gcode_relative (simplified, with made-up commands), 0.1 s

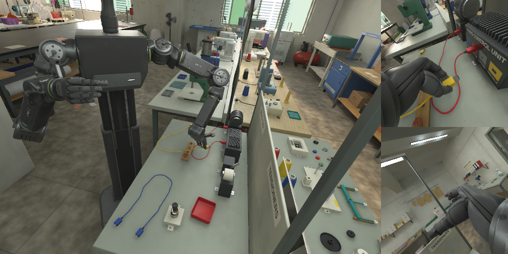R 465 -78 594, 21 98 2, 92 -20 33, 81, tips 13 -10 103, 18 89 104, 3 90 105, -11 90 102, -24 88 86. L 232 432 76, 15 29 -94, 90 -43 2, 14, tips 13 -26 105, 17 -52 106, 4 -53 106, -11 -46 102, -23 -47 92. Base. Camera 1001 -85 798, -74 39 -54, 42 90 8

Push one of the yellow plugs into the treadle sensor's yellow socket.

T1 G91 G1 X0.3 Y-0.3 Z-0.1
T2 G91 G1 X18.1 Y-11.9 Z-3.9 A-1.5 B1.0 C-2.8 S0.5
T2 M100 (middle) -0.2 1.4 -0.1
